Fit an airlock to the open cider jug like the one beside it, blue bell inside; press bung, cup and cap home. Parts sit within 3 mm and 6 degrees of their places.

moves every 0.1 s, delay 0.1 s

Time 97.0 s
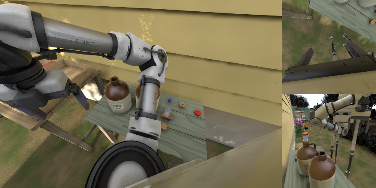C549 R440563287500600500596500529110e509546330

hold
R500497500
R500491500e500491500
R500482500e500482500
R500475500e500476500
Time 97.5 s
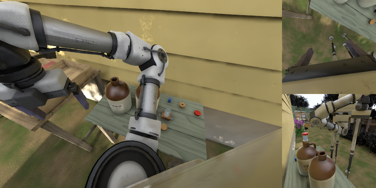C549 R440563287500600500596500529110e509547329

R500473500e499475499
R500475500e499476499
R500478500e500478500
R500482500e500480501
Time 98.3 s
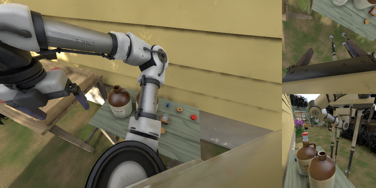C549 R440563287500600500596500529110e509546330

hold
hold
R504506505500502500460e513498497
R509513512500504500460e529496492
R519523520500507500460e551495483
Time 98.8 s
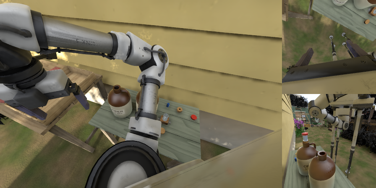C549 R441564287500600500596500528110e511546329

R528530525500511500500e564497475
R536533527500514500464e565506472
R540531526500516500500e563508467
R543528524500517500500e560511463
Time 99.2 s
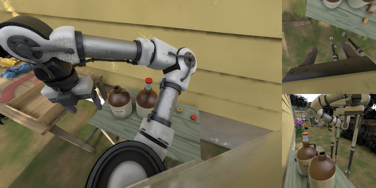C549 R451576297500600500599500514072e533546321

R545525523500518500500e558506454
R547523523500518500500e552511454
R548521522500519500500e547508449
R548520521500520500500e541506447
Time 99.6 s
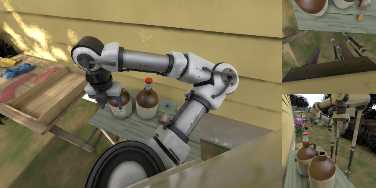C549 R469587307500600499599500489064e557550303

R548519521501520500500e534509450
R549519521501519499500e528517457
R549519521500519499500e524517459
R550520520500519500500e518503453
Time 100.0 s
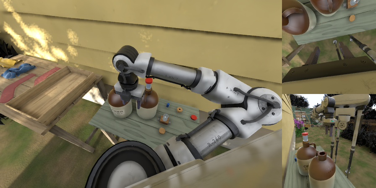C549 R489595316499600500592500462064e572555283

R550519520500519500500e514499456
R550520519501517499500e511506464
R549521520501516499500
R548522520500515500500
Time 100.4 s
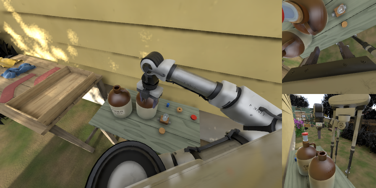C549 R510603324499600499579500439064e579558266

R548522519500513500500
R548524519500509499500
R548525519500505499500
R546527519
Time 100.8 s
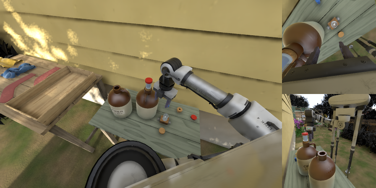C549 R530612331499600499567500425064e581565258

R545528518
R544531518
R543532519
R542535519
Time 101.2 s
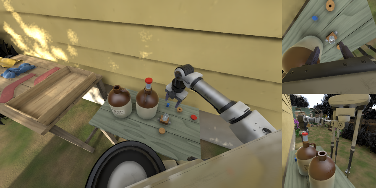C549 R549624339499600499565500424064e582572255

R540536518
R537539517
R534540518
R529538516
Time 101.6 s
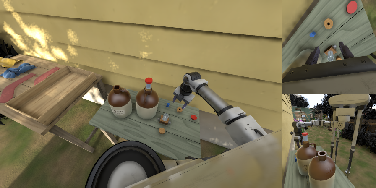C549 R567639345500600499565500424064e582579257

R523533513
R515524509
R508515506
R504507503
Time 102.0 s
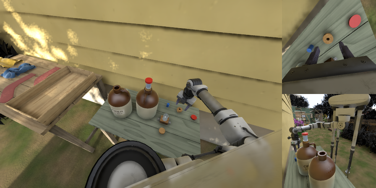C549 R577652350500600500565500424064e581585261

hold
hold
hold
hold
R499508502500499500500
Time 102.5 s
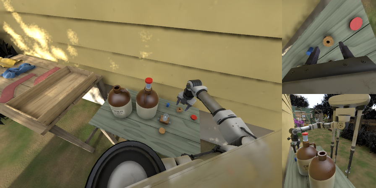C549 R578654351500600500565500424064e581586262

R499516503
R498521503
R499520501
R500516500
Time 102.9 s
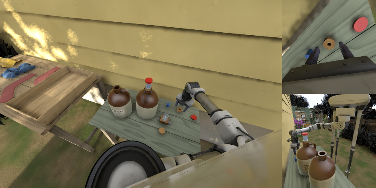C549 R578660352500600500566500425064e581589263

R500512500500500500473
R500507500
R500504500
hold
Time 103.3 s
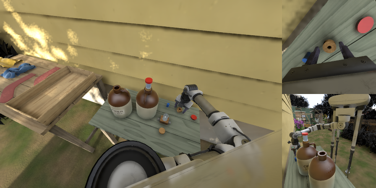C549 R578665352500600500566500425058e580591264

hold
hold
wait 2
R500490500
R499479501e501494500
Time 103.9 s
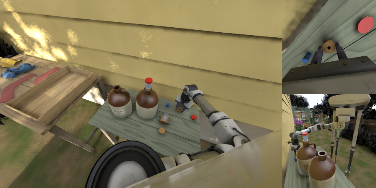C549 R578665352500600500566500425041e580591264

R494464504
R488454508
R482448511
R477449514
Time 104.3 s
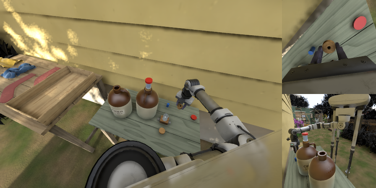C549 R575652354500600500566500425041e581586264

R472451516
R470453517
R467456518
R464459518
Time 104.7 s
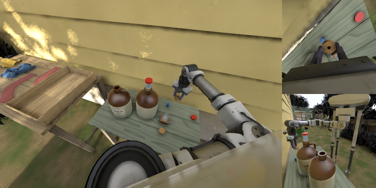C549 R564631360500600500566500425041e580575271

R461461518
R459463518
R457466518500501500500
R455469517
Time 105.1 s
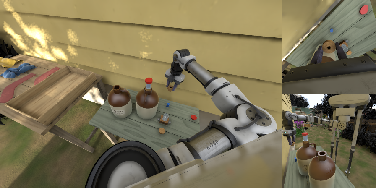C549 R548615367500600500566500425041e575567282

R452472516
R450475513
R447478510
R445481507
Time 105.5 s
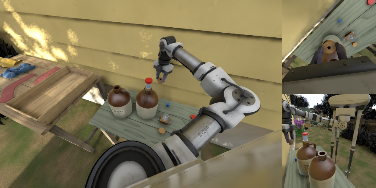C549 R529603374500600500566500424041e567560294

R444484502
R444487498
R444490493
R444492490
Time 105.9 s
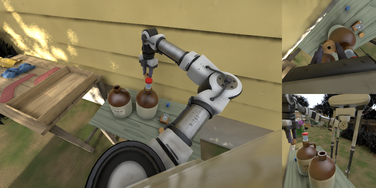C549 R506596375500600500566500425041e559555304

R444494485
R445496481
R447497477
R449497474
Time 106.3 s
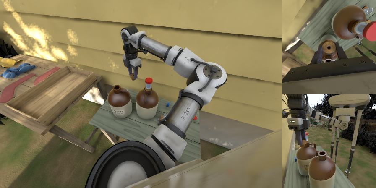C549 R483593369500600500566500425041e550551311

R455497474
R463498477
R474499483
R484499489
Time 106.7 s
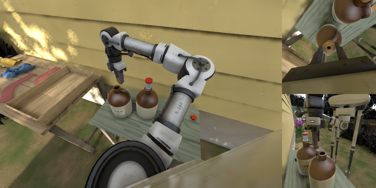C549 R464592359500600500566500425041e542548316

R492499495
hold
hold
hold
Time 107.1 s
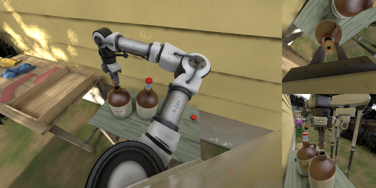C549 R460592356500600500566500425041e540548317

hold
R499507501
R497514501501500500500
R497518500
R499517500
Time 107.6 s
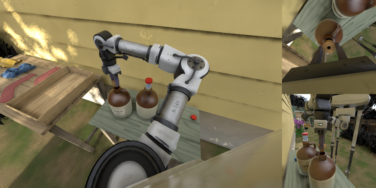C549 R459596357500600500566500425041e540549318

R500516500
R500515500
R500512499
R500509500
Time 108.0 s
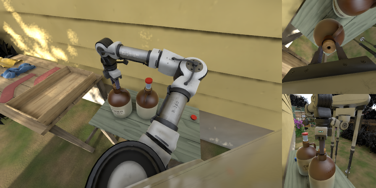C549 R459602357500600500566500424041e541552319

hold
R500502500
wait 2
R500502500500500500510
R500502500500500500506
hold
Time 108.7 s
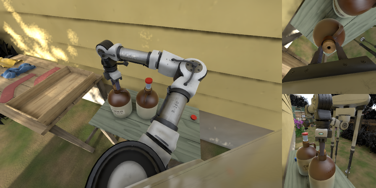C549 R459604357500600501566501424041e541553319

hold
hold
R500499500
R500497500
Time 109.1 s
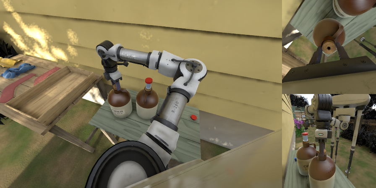C549 R459604357500600501566501424047e541553319

R500493500
R500490501
R501490501
R501493501499500500477
